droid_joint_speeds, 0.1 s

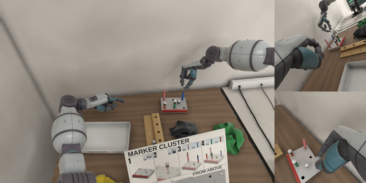R joints 96 39 -104 63 120 -39 -5, 861 -214 155, -24 32 -92, 92 37 -12, 4, tips 20 39 153, 24 74 155, 9 54 85. L joints 55 26 -16 55 96 -77 -83, 824 250 121, 16 -47 -87, -27 83 -49, 0, tips 44 -96 117, 40 -136 150, 8 -50 80. Torso joints 530. Base. Camera 28 240 931, 73 -14 -66, -24 -97 -6

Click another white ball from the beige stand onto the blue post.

[-0.13, 0.02, 0.13, -0.10, 0.21, -0.02, 0.20, 1.00, 0.000, 0.000, 0.000, 0.000, 0.000, 0.000, 0.000, 0.000, 0.000, 0.01, 0.00, 0.00, -0.01, 0.00, 0.00, -0.01, 1.00, 0.000, 0.000, 0.000, 0.000, 0.000, 0.000, 0.000, 0.000, 0.000, 0.000, 0.000, 0.000, 0.00]
